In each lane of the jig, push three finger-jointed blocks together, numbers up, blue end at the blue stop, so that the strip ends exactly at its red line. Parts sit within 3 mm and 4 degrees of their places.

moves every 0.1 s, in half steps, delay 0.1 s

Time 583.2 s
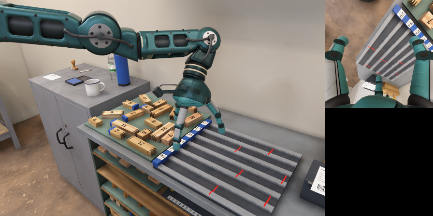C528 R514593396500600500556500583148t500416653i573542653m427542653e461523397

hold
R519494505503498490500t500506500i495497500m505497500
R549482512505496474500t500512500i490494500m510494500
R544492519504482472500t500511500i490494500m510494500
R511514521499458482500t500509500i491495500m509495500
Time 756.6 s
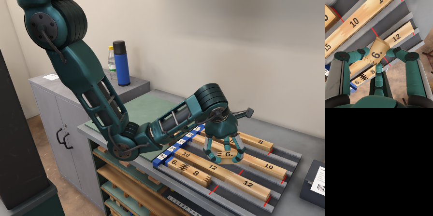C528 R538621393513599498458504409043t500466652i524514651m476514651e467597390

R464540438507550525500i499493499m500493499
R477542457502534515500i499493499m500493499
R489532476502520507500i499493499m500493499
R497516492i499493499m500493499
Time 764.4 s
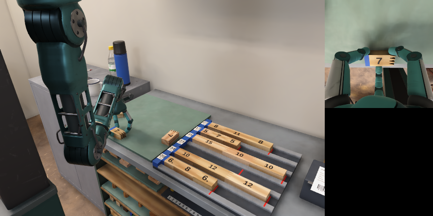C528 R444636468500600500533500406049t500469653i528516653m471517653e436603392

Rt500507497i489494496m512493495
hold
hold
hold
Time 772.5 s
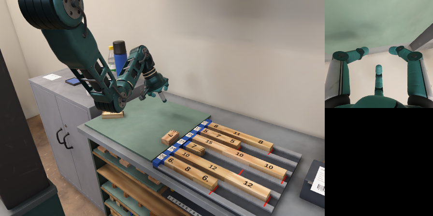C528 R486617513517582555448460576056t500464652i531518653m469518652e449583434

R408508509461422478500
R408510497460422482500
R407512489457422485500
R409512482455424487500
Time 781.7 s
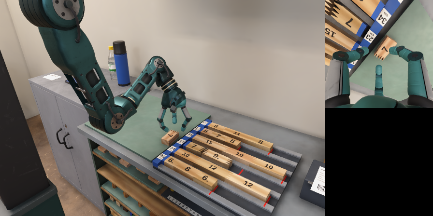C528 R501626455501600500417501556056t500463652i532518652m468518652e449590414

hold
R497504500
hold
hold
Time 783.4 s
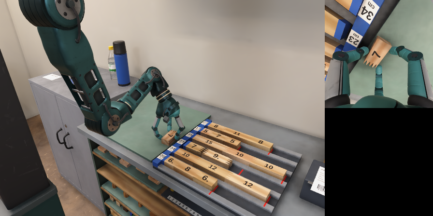C528 R498636456500600500418500557049t500467653i529517652m472516653e448591412

Rt500508497i490494496m510494496
Rm509495497
R503484503501500499500t500511497i492495498m508495498
R506456508506500497500i495496499m505496498
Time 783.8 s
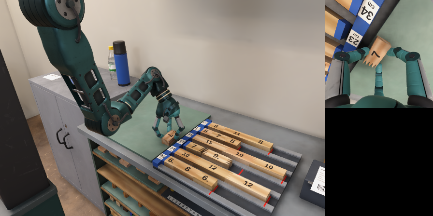C528 R498635456500600500418500557043t500466652i524514651m476514651e448591412

R522430520515508489500t500510497i495496499m505496498
R546416536530524482500i496496498m505496498
R567420545546544477500i496495498m504496498
R580436546554556476500i496495498m504495498
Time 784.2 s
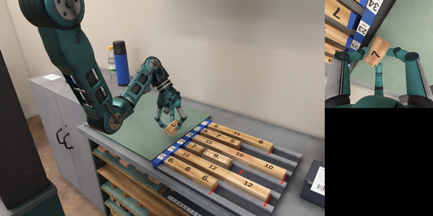C528 R505621462510598515425498566043t500466652i524514651m476514651e451589416

R584452538557564479500i493496497m507496497
R581462527557566485500
R577468516556568492500
R573474506558570499500
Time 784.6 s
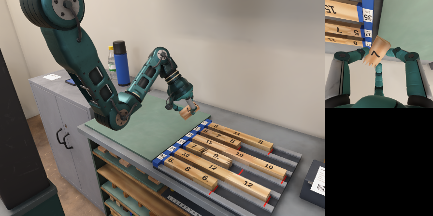C528 R522611469536584542460474588042t500466652i523514651m477514651e456588417

R569480498558570504500
R563484490557570509500
R556488483556570516500
R550492478555570520500
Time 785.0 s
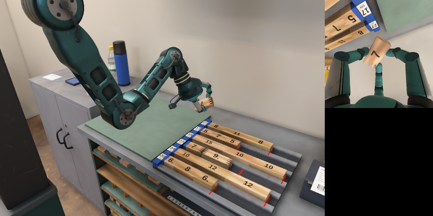C528 R537606469556566549505438578042t500466652i523513651m477513651e461587416

R544494472552570526500
R538496467551568530500
R537498466551568533500
R539500466552568531500
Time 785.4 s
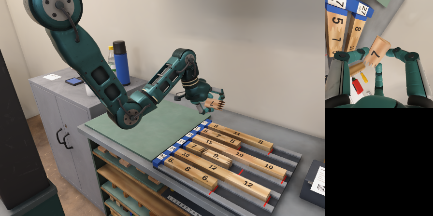C528 R546605463567561542549421537042t500466652i523513650m477513651e466586414

R536502463550568532500
R529506459547568535500
R523508454544568538500
R520510448542570540500
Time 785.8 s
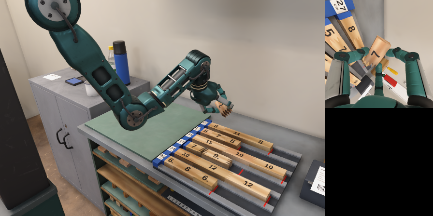C528 R553606455570565530571433479042t500466652i523513650m477513651e471585410

R514512446537570542500
R510516444535570545500t500511497i495496498m505496498
R503522440531572547500
R497524435525574547500
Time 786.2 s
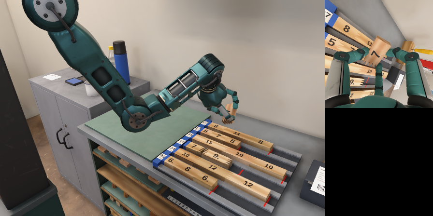C528 R555609443559580516563467430042t500466652i523513651m477513651e475584405

R490526434522574547500i495496498m505496498
R485530433519574547500i495496498m505495498
R481534432515574549500i495496498m505495498
R478534429511576548500i495496498m505495498
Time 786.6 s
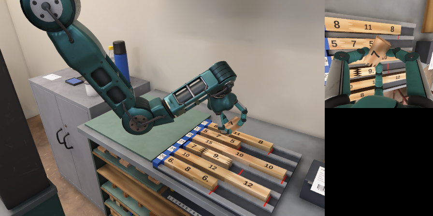C528 R553616429533594504524496403042t500466652i523513651m477513651e476583401

R484532426508578545500i495496498m505495498
R489530423505580539500i495496498m505495498
R506524422503578527500i495496498m505495498
R525518425502572513500i495496498m505495498
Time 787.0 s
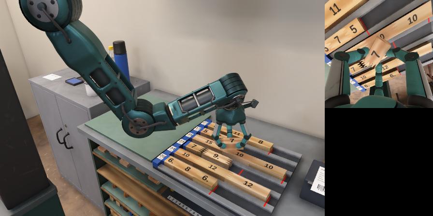C528 R549623413503600499468500405042t500466652i523513651m477513651e478582396

R532520435501558501500i495496499m505495499
R523530454499540499500i495496499m505495499
R513530474499522499500i495495498m505495498
Ri495495498m505495498
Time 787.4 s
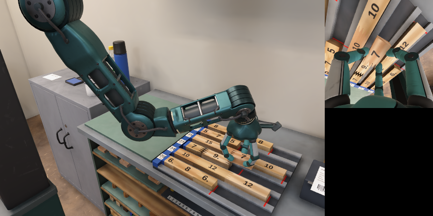C528 R554628401500600500436500423042t500466652i523513651m477513651e478582393

R501502499i495495498m505495498
Ri495495498m505495498
Ri495495498m505495498
R499506501i496495498m505495498
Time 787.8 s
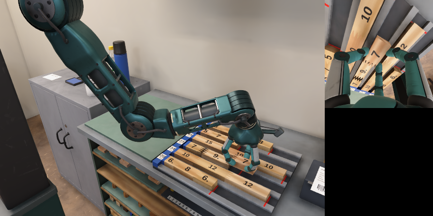C528 R555629400501600500435500424042t500466652i523513651m477513651e478582393

R497514500500502500500i496495498m505495498
R497522500i496495498m505495498
R499526501i496495498m505494498
R499524501i496495498m505494498
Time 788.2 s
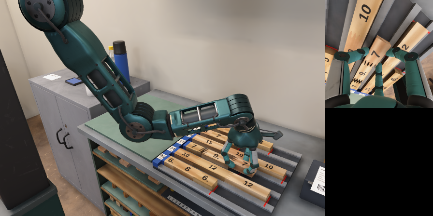C528 R554633401500600500434500425042t500466652i523513651m477513651e477583393

R500518500i496495498m505494497
R493512505i496495498m505494497
R485504513i494496497
R476500521
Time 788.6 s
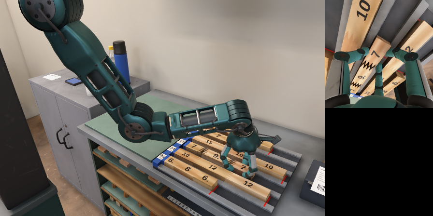C528 R553636402501600500434500425042t500465652i523513651m477513651e475584393

R473500524
R473500524
R474500522
R477500520
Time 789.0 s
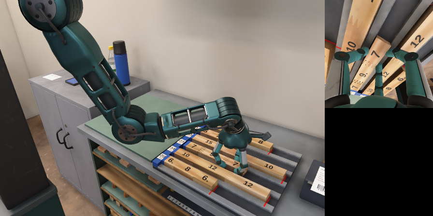C528 R547636407501600500434500425041t500465653i523513650m477513651e470586395

R484500515
R491500510
hold
hold
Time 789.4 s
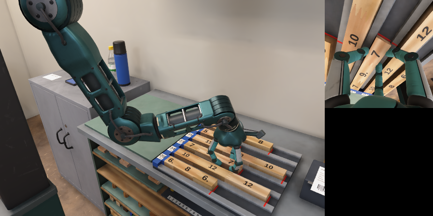C528 R546636408501600499434500425041t500465653i522513650m478513651e468587396

R499500501500500500500
hold
hold
hold
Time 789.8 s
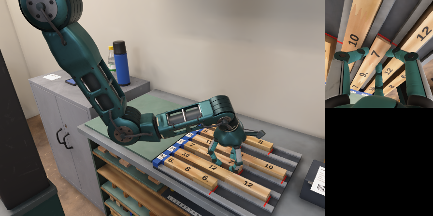C528 R546636408501600499434500425041t500465653i522513650m478513651e468587396

Rt500509497i496497498m505497498
Rt500504499i498499499m502499499
Rt500499500i501500500m499500500
Rt500499500
Rt500499500i502501500m498501500
Rt500498500i502501500m497501500
Ri502501500
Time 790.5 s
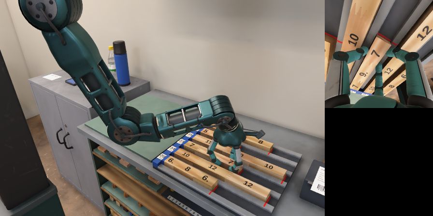C528 R545636408501600499434500425045t500463653i524514650m476514651e468587396

Rm498501500
R500496500t500501500i501501500
R500472500t500502500
R499440501
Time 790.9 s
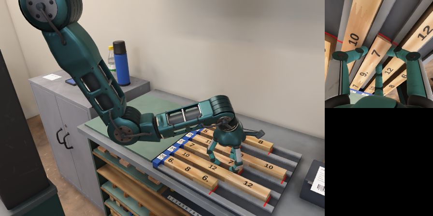C528 R545635409501600499434500425049t500462653i526515651m474515651e468587396

R496402502i502501501m497501501
R493378499i504502501m496502501
R483378498500500503500m496502501
R471392496i503502501m497502501
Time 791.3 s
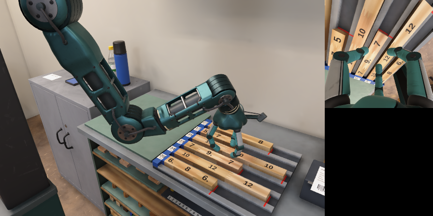C528 R544614409502600499434501425051t500463653i528516651m472516652e473585396

R462424495i502501501
R454454494i502501501
R463480496
hold
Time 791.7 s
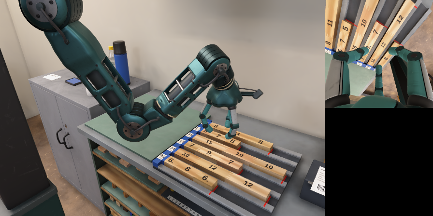C528 R536600407501600499434500425055t500463653i531518652m469518652e473585395

hold
hold
hold
hold
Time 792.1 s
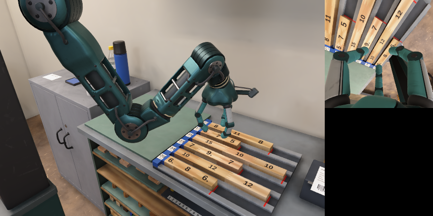C528 R535600407500600499434500425055t500463653i531518652m469518652e473585395

hold
hold
hold
hold
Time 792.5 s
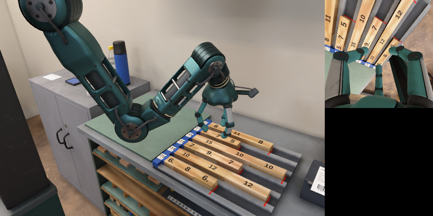C528 R535600408500600499434500425055t500463653i531518652m469518652e473585395

hold
hold
hold
hold
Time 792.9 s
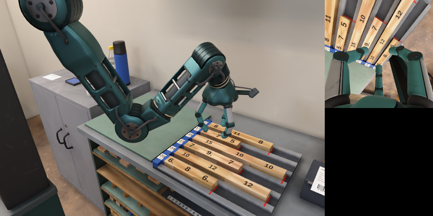C528 R535600407500600499434500425055t500463653i531518652m469518652e473585395

hold
hold
hold
hold
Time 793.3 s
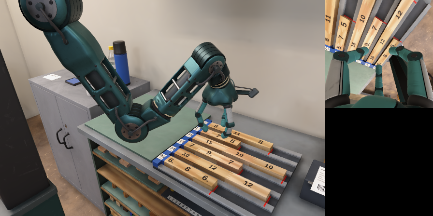C528 R535600408500600499434500425055t500463653i531518652m469518652e473585395

done
